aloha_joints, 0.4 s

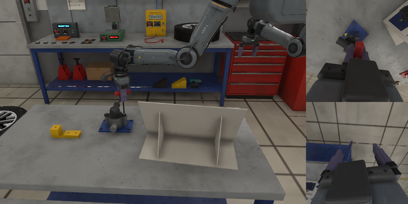R joints 15 -3 -8 91 -3 -100 11, 527 -170 1101, 9 1 -100, 0 -100 -1, 94. L joints 6 20 56 72 73 -96 155, 184 690 1034, 0 0 -100, -96 -28 0, 22. Torso joints 718. Base. Camera -866 709 1554, 87 -14 -47, -17 -98 -2
[0.098, 0.353, 0.982, 1.257, 1.266, -1.684, 2.713, 0.23, 0.256, -0.046, -0.135, 1.586, -0.051, -1.752, 0.191, 1.00, 0.718, 0.000, 0.000, 0.000]

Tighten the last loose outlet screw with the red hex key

[0.071, 0.303, 1.027, 1.338, 0.987, -1.686, 2.314, 0.00, 0.257, -0.046, -0.135, 1.585, -0.051, -1.752, 0.191, 1.00, 0.718, 0.000, 0.000, 0.000]
